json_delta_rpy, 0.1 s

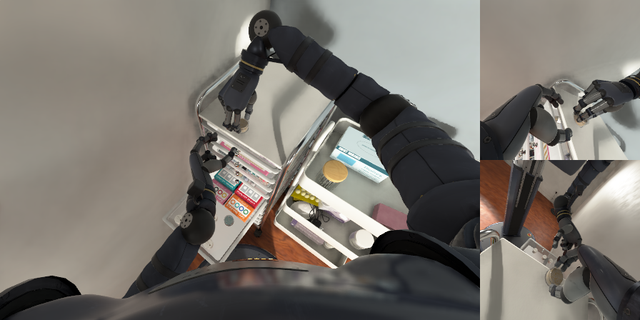R 484 -56 962, 0 0 -100, -72 70 0, 34, tips 16 21 124, 24 70 126, 5 70 125, -10 43 55, -22 42 51. L 428 0 947, 68 -72 -16, -72 -69 4, 52, tips 15 -13 124, 23 -80 125, 7 -81 126, -10 -40 66, -21 -39 60. Camera 115 -7 1423, 48 -6 -88, -12 -99 0

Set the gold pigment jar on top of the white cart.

{"right": {"grip": 0.20}, "left": {"position": {"x": 2.3, "y": -2.5, "z": -0.6}, "rotation": {"roll": 1.9, "pitch": 1.2, "yaw": 0.5}, "grip": 0.54}}
